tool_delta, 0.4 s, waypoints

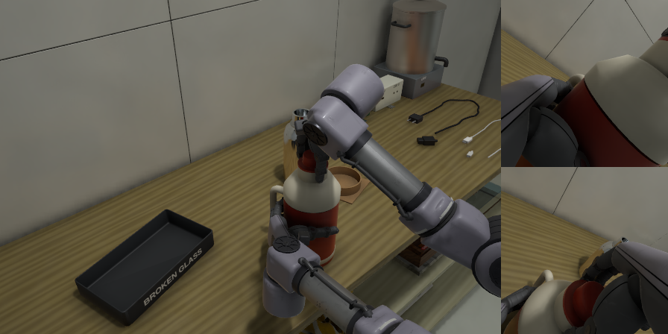R 103 474 702, 0 100 0, -26 0 97, 51, tips 15 14 124, 23 80 125, 5 80 125, -11 40 59, -27 38 54. L 101 599 700, 71 18 69, 70 1 -72, 96, tips 15 17 121, 26 -107 121, 5 -107 124, -16 -107 121, -40 -101 103. Base. Camera 1484, -2 56 83, 100 4 0

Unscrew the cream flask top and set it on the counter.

R500501500500500405485t504545484i498476495m500477493r500501498l500501498 L500500500500500499499t500473506i504514503m500515501r499509502l493503501 B500500500
